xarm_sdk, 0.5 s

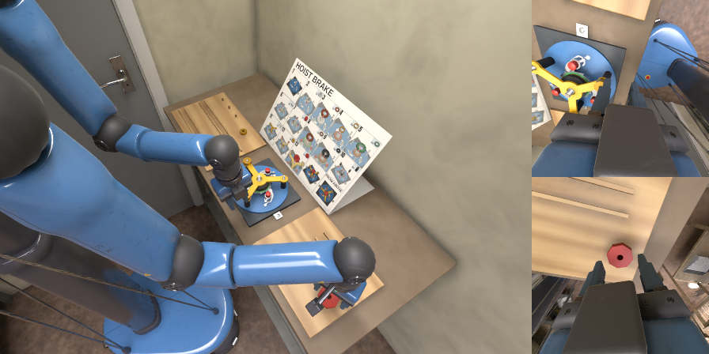R 435 -437 64, 0 1 -100, 39 -92 -1, 60. L 356 -102 90, 7 2 -100, -100 -4 -7, 34. Base. Camera 211 -523 790, 30 52 -80, 86 -51 -1
right.set_servo_cartesian([434.5, -436.6, 64.1, -179.6, 0.0, 22.7])
right.set_gripper_position(547)
left.set_servo_cartesian([356.3, -102.5, 89.7, -175.8, 0.7, -87.5])
left.set_gripper_position(306)
base.move(0.0, 0.0, 0.0)

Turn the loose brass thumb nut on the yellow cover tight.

right.set_servo_cartesian([434.3, -434.7, 65.3, -179.8, 0.0, 22.7])
left.set_servo_cartesian([385.3, -84.4, 94.9, -180.4, -1.5, -87.7])
base.move(-0.3, 0.5, 0.1)
